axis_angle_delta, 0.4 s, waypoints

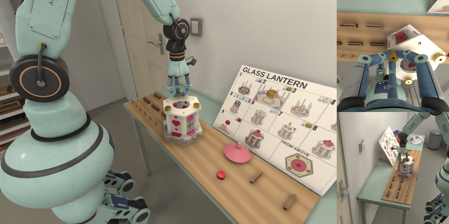R 403 -42 175, 0 1 -100, -47 -88 0, 18, tips 0 -16 146, 16 9 146, -15 7 146. Base. Camera 28 -536 513, 44 69 -58, 81 -58 -7

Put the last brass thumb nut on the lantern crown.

position: 0.1 0.0 0.0; rotation: -0.01 0.00 -1.00 51.0; gripper: 0.5; thumb: 0.0 -0.1 0.0; index: 0.1 0.0 0.0; middle: -0.1 0.0 0.0
base: 0.0 0.0 0.0
